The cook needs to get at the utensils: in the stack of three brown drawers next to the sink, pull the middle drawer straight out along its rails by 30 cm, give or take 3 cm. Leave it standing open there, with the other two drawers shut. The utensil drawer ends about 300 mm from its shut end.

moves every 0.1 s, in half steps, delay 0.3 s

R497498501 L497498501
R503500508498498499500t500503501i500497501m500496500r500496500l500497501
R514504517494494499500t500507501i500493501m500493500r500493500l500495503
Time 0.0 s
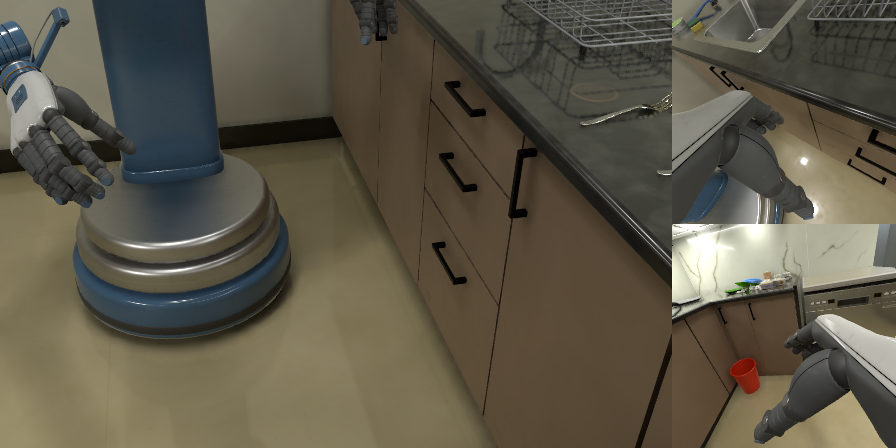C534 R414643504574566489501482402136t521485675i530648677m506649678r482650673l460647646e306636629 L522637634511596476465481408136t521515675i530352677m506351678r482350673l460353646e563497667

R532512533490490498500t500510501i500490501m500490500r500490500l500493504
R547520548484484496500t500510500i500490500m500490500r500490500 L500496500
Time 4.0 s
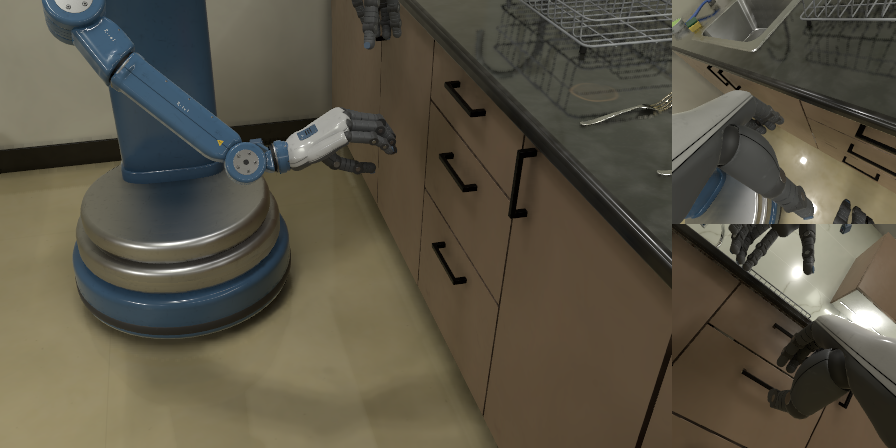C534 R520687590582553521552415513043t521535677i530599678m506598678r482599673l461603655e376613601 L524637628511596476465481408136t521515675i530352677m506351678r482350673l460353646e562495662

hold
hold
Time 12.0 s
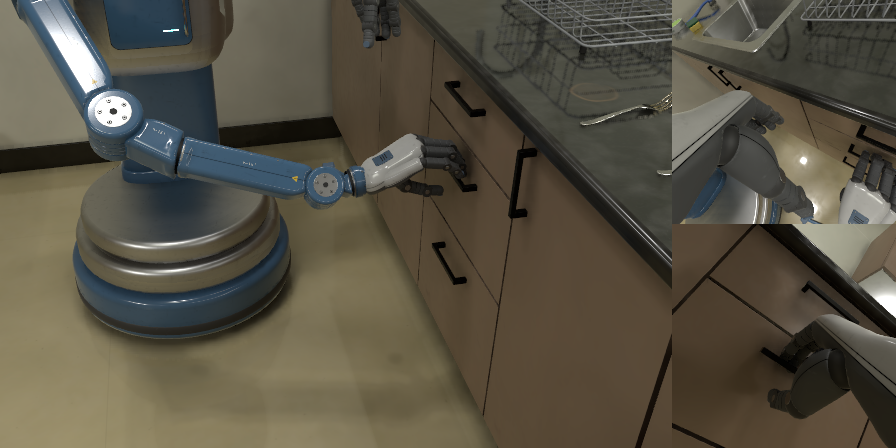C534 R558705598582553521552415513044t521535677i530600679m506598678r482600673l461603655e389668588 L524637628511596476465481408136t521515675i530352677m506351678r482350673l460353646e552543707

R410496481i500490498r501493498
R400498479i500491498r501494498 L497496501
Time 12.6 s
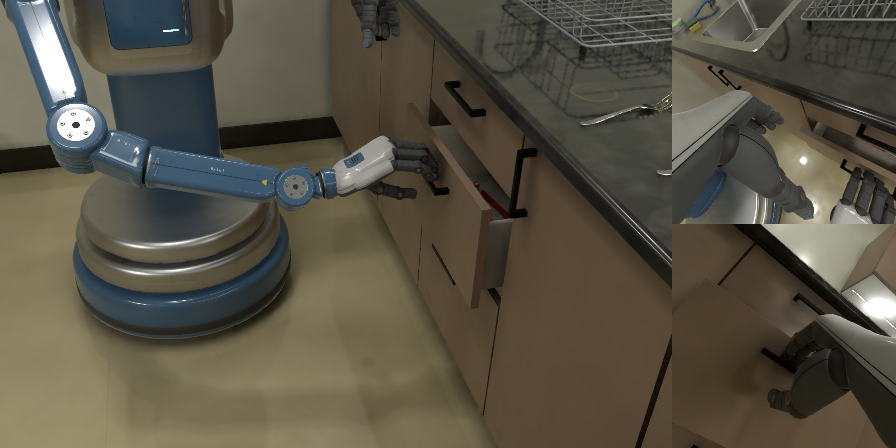C534 R541705594582554521552416513043t521534677i530599678m506599678r482599672l461603655e371671579 L523636628511596476464481408136t521515675i530352677m506351678r482350673l460353646e552543707

R396500478
R394502479r500498500
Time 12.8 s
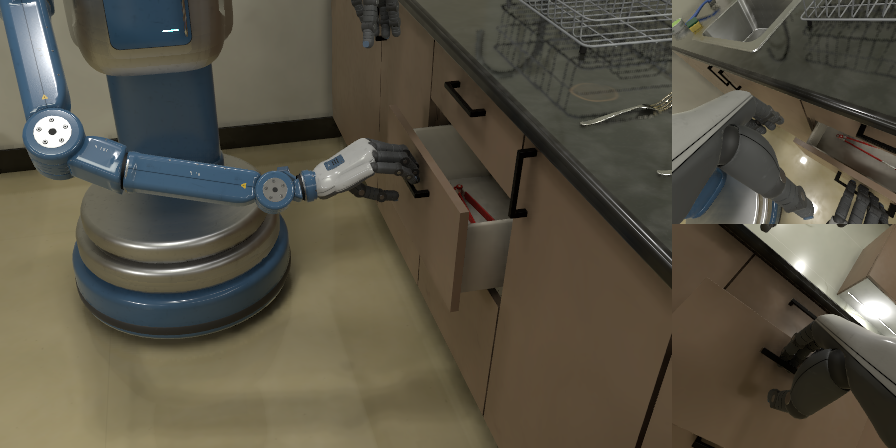C534 R531705592582554520552416513042t521534677i530598678m506598678r483598672l461603655e360673576 L524637628511596476465481408136t521515675i530352677m506351678r482350673l460353646e552543707

R396502480i499496500
R398502478
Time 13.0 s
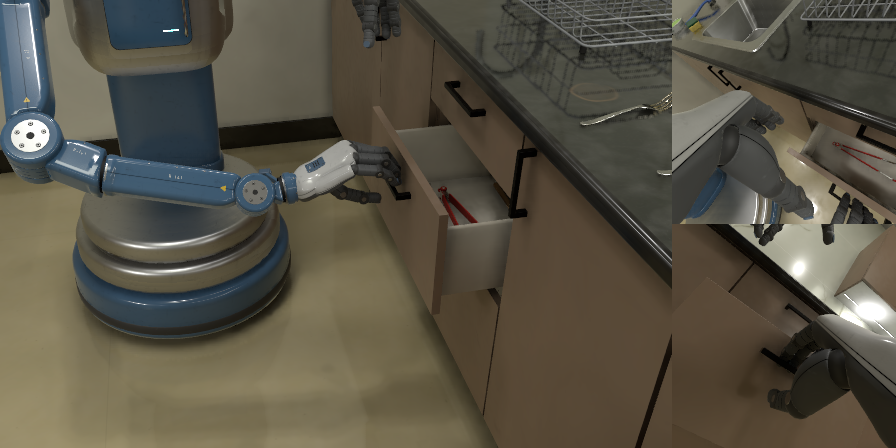C534 R521705590582554520552416513042t521534677i530597678m506598678r483598672l461603655e351673573 L524637628511596476465481408136t521515675i530352677m506351678r482350673l460353646e552543708

R406500480i500497500r500499500
R418500483
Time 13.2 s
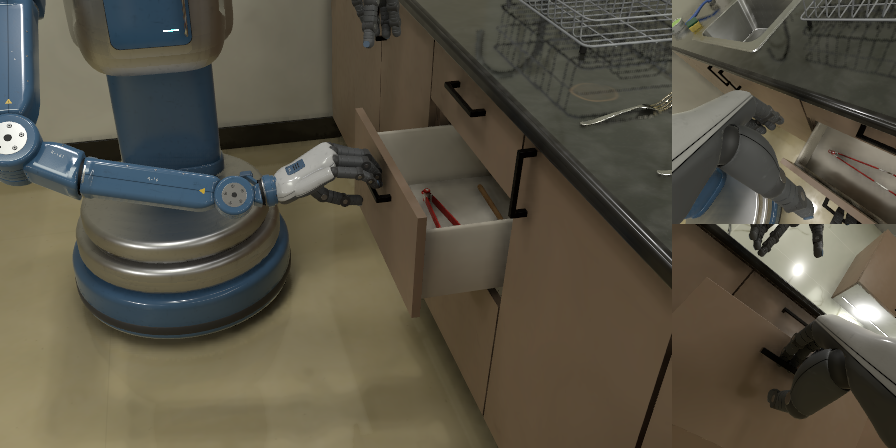C534 R514705588582554520552416513042t521534677i530597678m506598678r483598672l461603655e341673571 L524637628511596476465481408136t521515675i530352677m506351678r482350673l460353646e552543708

R432500486
R446500490
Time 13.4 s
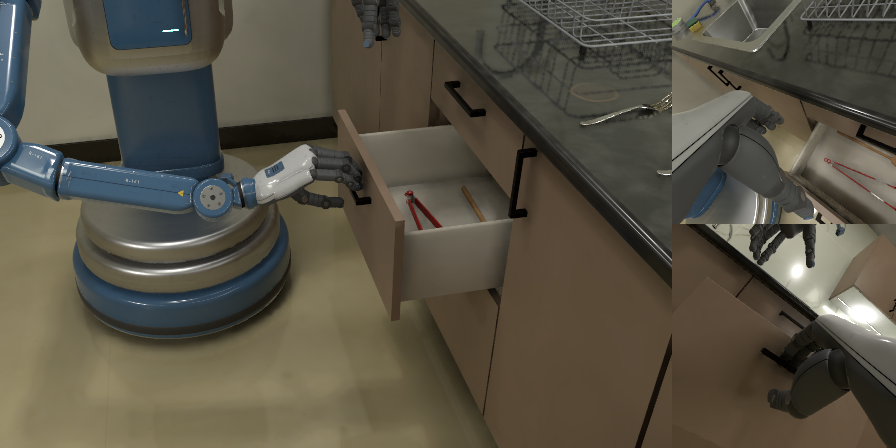C534 R501705586582553520552415513042t521534677i530598678m506598678r482598672l461603655e331672570 L524636628511596476465481408136t521515675i530352677m506351678r482350673l460353646e552543707

R459500494
R476500496r499500500
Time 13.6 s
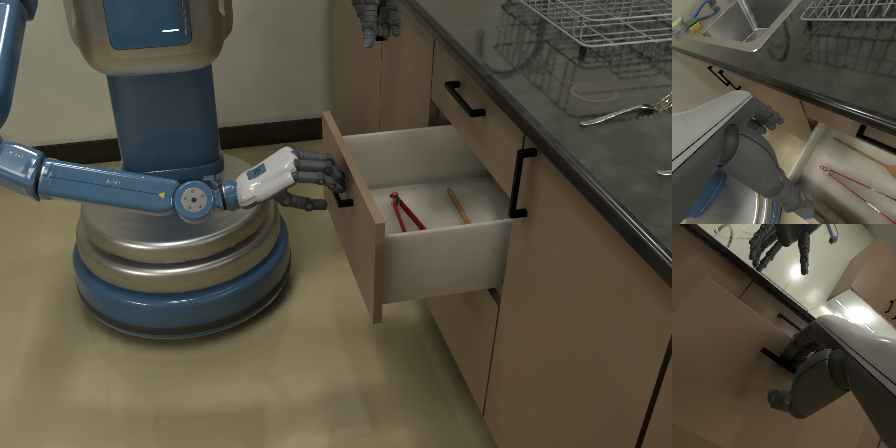C534 R493705584582553520552415513042t521534677i530598678m506598678r482599672l461603655e323671569 L524637628511596476465481408136t521515675i530352677m506351678r482350673l460353646e552543708

R487500499i499498499
hold
